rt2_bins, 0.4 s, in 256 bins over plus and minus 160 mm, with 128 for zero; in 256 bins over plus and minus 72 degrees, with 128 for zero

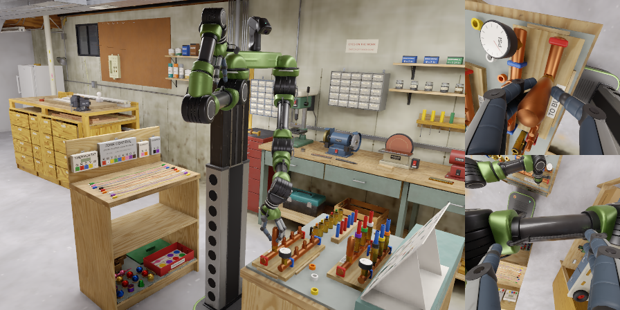R 144 -381 1643, 0 0 -100, 39 -92 0, 126, tips 0 -75 146, 12 74 147, -12 74 147. L 387 -279 985, 25 2 -97, -96 -12 -25, 21, tips 0 20 144, 12 -17 146, -12 -18 146. Base. Camera 1115 -1465 1733, -61 74 -27, 77 64 3

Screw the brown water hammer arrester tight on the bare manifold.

0 128 128 128 128 128 128 0 128 128 128 128 128 128 128 128 128 129 129 128 128 127 42 242 128 128 128 128 128 128 128 128 128 128 128 128
